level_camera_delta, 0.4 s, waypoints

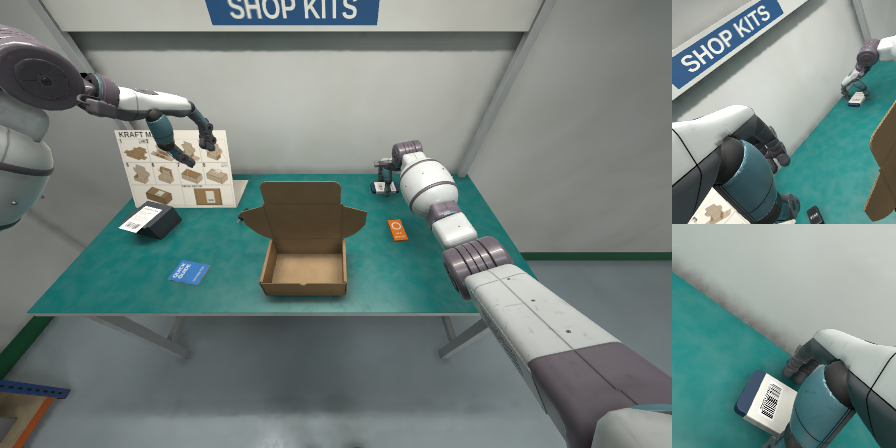R 218 629 808, 1 100 0, -4 0 100, 93, tips 21 1 153, 30 115 155, 6 114 154. L -332 282 489, 7 98 17, -42 18 -89, 40, tips 21 -28 153, 30 -88 154, 5 -89 154. Base. Head 0 48. Camera 1456, 0 74 67, 100 0 0

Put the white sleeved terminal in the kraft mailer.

R501510500500500500499t500500500i500500500m500500500 L500500500500500500499t500500500i500501500m500501500 B500500500 E500499
